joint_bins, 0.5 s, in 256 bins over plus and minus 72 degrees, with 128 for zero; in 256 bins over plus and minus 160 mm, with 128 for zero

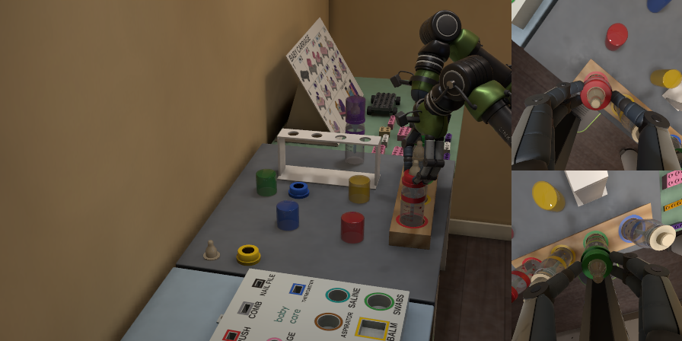R joints -4 -7 134 38 -107 126, 386 -139 157, 1 -2 -100, -26 -97 2, 36, tips 0 -28 145, 12 26 146, -12 26 146. L joints -34 -12 136 2 -83 155, 383 54 152, 19 16 -97, 58 -81 -2, 36, tips 0 27 145, 12 -26 147, -12 -26 146. Torso joints 644. Base. Camera 285 1401 831, 28 -85 -45, -96 -29 -5

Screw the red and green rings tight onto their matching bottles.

122 119 134 101 158 169 43 128 128 128 128 128 128 128 128 128 152 136 121 183 87 52 43 128 128 128 128 128 128 128 128 128 128 128 128 128
